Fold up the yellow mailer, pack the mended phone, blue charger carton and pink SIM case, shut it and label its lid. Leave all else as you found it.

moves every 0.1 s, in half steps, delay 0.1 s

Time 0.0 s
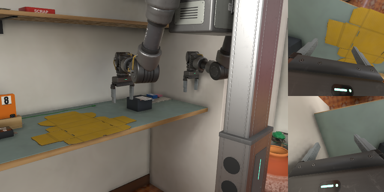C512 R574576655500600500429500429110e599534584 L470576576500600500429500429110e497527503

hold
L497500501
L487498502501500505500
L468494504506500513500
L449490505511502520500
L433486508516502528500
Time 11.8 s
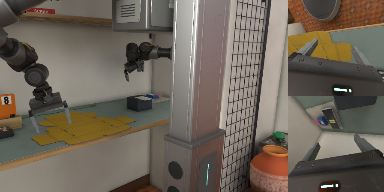C512 R484554654507572569424549457110e556515604 L409584487518597516407522471110e383488423

R521542475515498511500
R455540433500476525500e498472524
R385534367476448537500e472480516
R372530317457438535500e463484513
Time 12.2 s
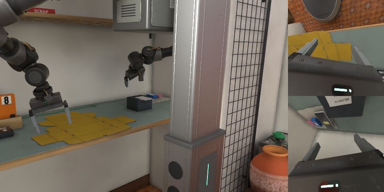C512 R479562643489568573422540451110e560507612 L409583488518597516407522471110e383488423

R408534293447442525500e465484512
R458534294443448511500e468484512
R503532308443456500500e472482512
R541528332447464488500e475482511
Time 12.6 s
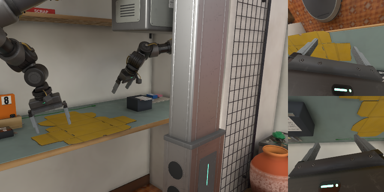C512 R464568601456584532446504416110e552503615 L409584487518597516407522471110e383488423

R562522358453472478500e473482510
R573514385462478474500e474482508
R573508408469482473500e479484509
R569506431475486474500e483486506
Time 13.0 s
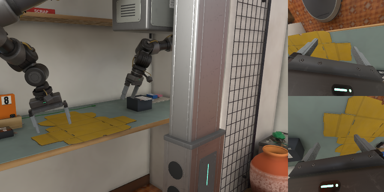C512 R478573573467594497462483409110e548499617 L409583487518597516407522471110e383488423

R559502453482490478500e485490503
R543500469488494484500e487492502
R526500483493496489500
R508498493
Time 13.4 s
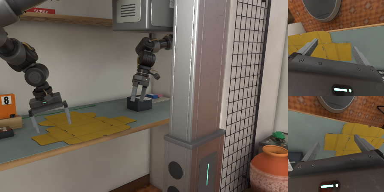C512 R489574564481597484464478409110e545497618 L409583487518597516407522471110e383488423

hold
hold
R500500500
R500502500500500500460 L500500500500500500460
R499508497503500499460 L502504501499500502460
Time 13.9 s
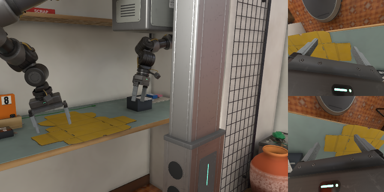C512 R490573564482597483464478409110e545497618 L409584487518597516407522471110e383488423

R496514495504500498460 L502508504498500503460
R492516493505500496460 L502510504495500504460
R491516495505500496460 L501512505495500504460
R491518495503500495460 L501512505495500504460
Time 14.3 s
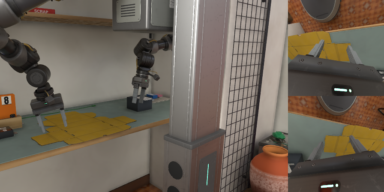C512 R489576563484598485464481409076e542498617 L410585488516598515406520471066e383489424

R494520494502500497460 L502512504494500506460
R492522493505500496460 L504512505494500506463
R491524492506500494467 L505514507496500507500
R491528492506500494500 L503516506494500506500
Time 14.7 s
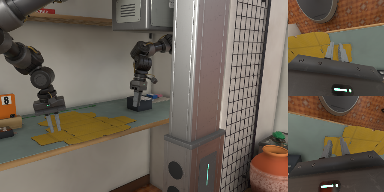C512 R487580562487598488464484408018e537501614 L410588489512599511406515470008e384492428

R491528492506500494500 L504518505494500506500
R489528491506500494500 L503516506493500508500
R489530491508500493500 L505516507493500508500
R485546487509500492500 L506528510492500509500
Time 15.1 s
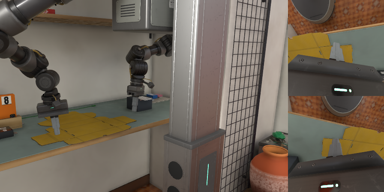C512 R485586560492599492463490408000e531504610 L411591490508599507405509469000e385496433

R479562484511500488500 L507544511489500512500
R483560486509500492500 L508546509491500508500
R489550491505500496500 L503538506
R498536496 L503528502
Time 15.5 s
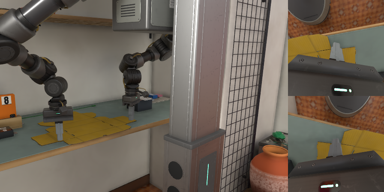C512 R481598557499600499463499407000e522509600 L412599492501600500405501469000e388502442

R499522497 L504518500
R500512500
L502506501
hold
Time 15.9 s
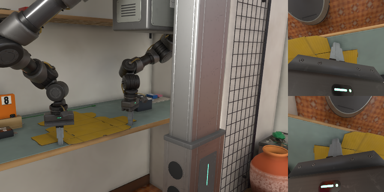C512 R481603556500600500463500407000e522511598 L412603493500600500405500469000e389504442

L502506501500500500500
hold
hold
R494504494e489498496 L508504507
